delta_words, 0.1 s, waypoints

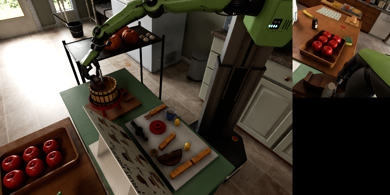R -280 534 731, 13 97 -19, -83 0 -56, 16, tips 14 30 124, 23 61 126, 6 62 125, -10 43 56. Base. Camera 771, -1 68 73, 100 2 0

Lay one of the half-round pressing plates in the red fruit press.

R down 2 ccw 1 close 14t504529489i497484494m500489495r500499500 B500500500
